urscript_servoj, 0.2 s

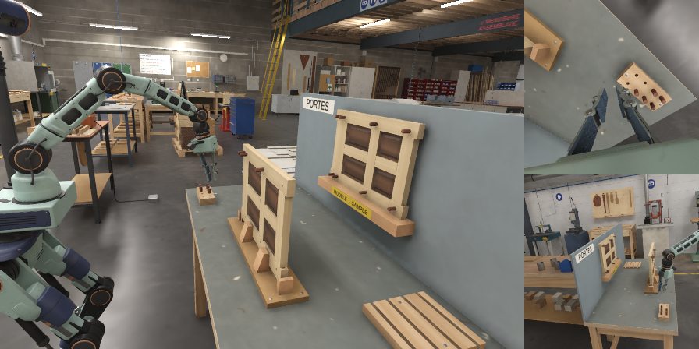R joints -11 41 8 77 -12 52 -33, 650 147 145, 20 -2 -98, -81 57 -18, 22. Torso joints 323. Base. Camera 463 -1147 564, 30 91 -30, 95 -30 4
servoj([-0.1841, 0.7076, 0.1318, 1.3448, -0.2059, 0.9162, -0.5791])
rq_move(215)
set_torso([0.323])
set_base([0.000, 0.000, 0.0000])

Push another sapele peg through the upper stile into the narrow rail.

servoj([-0.2524, 0.8706, 0.1374, 1.0663, -0.1409, 1.1499, -0.4537])
set_base([0.000, 0.000, 0.0001])
